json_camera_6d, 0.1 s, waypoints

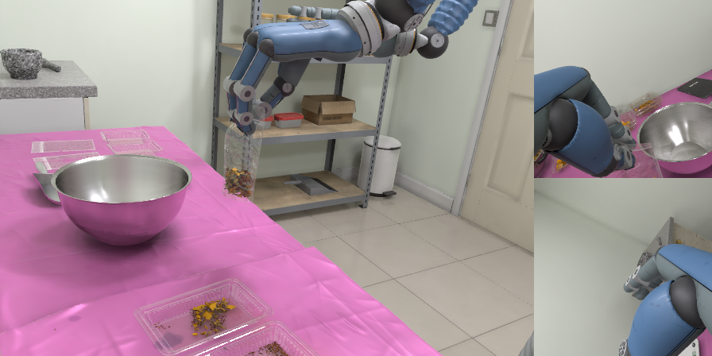R 131 -402 1162, -79 5 -61, -60 -26 76, 154, tips 26 -17 196, 37 167 199, 7 168 200, -22 168 194. L -38 -110 815, -48 81 33, 82 28 50, 0, tips 26 -61 200, 38 -83 200, 7 -79 199, -22 -81 194. Camera 466, 8 -93 -36
{"right": {"position": [0.131, -0.402, 1.162], "rotation": [0.119, -0.964, -0.237, -0.600, -0.260, 0.757], "gripper": 0.154, "thumb": [0.026, -0.017, 0.196], "index": [0.037, 0.167, 0.199], "middle": [0.007, 0.168, 0.200], "ring": [-0.022, 0.168, 0.194]}, "left": {"position": [-0.038, -0.110, 0.815], "rotation": [-0.317, -0.509, 0.800, 0.818, 0.280, 0.502], "gripper": 0.000, "thumb": [0.026, -0.061, 0.200], "index": [0.038, -0.083, 0.200], "middle": [0.007, -0.079, 0.199], "ring": [-0.022, -0.081, 0.194]}}

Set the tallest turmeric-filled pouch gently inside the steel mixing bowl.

{"right": {"position": [0.130, -0.402, 1.162], "rotation": [0.118, -0.964, -0.239, -0.599, -0.261, 0.757], "gripper": 0.154, "thumb": [0.026, -0.017, 0.196], "index": [0.037, 0.167, 0.199], "middle": [0.007, 0.168, 0.200], "ring": [-0.022, 0.168, 0.194]}, "left": {"position": [-0.098, -0.155, 0.814], "rotation": [-0.320, -0.506, 0.801, 0.823, 0.271, 0.500], "gripper": 0.000, "thumb": [0.027, -0.077, 0.195], "index": [0.037, -0.076, 0.198], "middle": [0.007, -0.077, 0.198], "ring": [-0.022, -0.082, 0.194]}}
